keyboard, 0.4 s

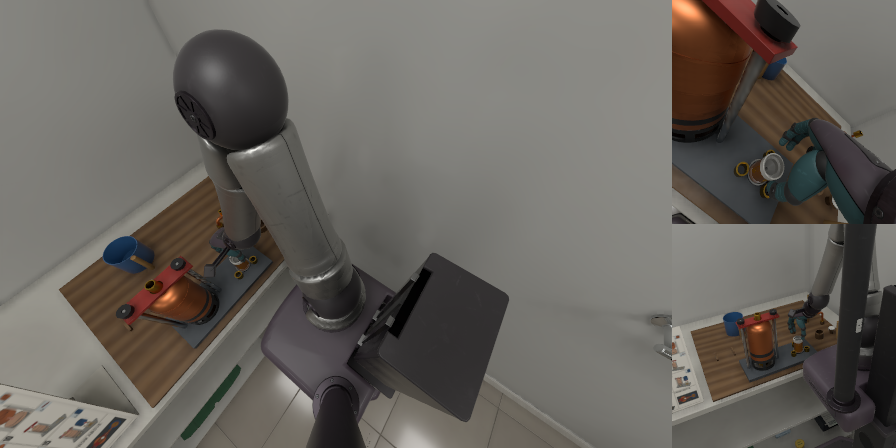R -318 666 288, -1 100 -1, -89 0 45, 56, tips 15 11 124, 24 82 125, 6 82 125, -10 40 66, -22 39 60. Base. Camera 1547, 0 86 51, 100 0 0

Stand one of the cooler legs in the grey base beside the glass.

> a9 r14 w29 x14 thumb 0 7 0 index 0 -5 0 middle 0 -6 0
